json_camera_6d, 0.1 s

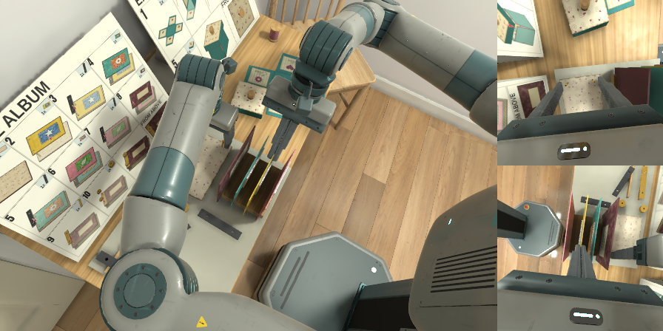R 59 -28 703, -26 64 72, -88 -46 8, 1. L -96 -77 780, -5 27 96, 90 43 -7, 88. Base. Camera 732, 13 -42 -90
{"right": {"position": [0.059, -0.028, 0.703], "rotation": [-0.385, 0.616, -0.687, -0.884, -0.460, 0.084], "gripper": 0.001}, "left": {"position": [-0.096, -0.077, 0.780], "rotation": [0.429, -0.863, 0.268, 0.902, 0.427, -0.069], "gripper": 0.088}, "base": [0.000, 0.000, 0.000]}

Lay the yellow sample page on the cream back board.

{"right": {"position": [0.059, -0.027, 0.703], "rotation": [-0.384, 0.616, -0.688, -0.886, -0.457, 0.085], "gripper": 0.000}, "left": {"position": [-0.090, -0.080, 0.734], "rotation": [0.431, -0.861, 0.271, 0.900, 0.433, -0.055], "gripper": 0.088}, "base": [0.000, 0.000, 0.000]}
